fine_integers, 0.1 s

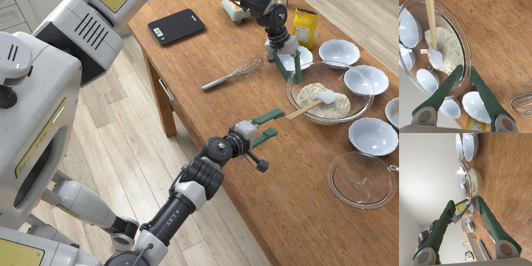R 623 339 189, 46 82 -33, -16 -29 -94, 55. L 638 612 106, 38 -9 -92, -89 22 -39, 13. Camera 716 -378 1087, -26 55 -79, 95 31 -9
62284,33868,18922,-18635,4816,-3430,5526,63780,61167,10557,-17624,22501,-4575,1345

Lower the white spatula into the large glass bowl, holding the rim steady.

60989,31500,21252,-18654,4776,-3400,5526,63659,61158,10564,-17709,22604,-4389,0
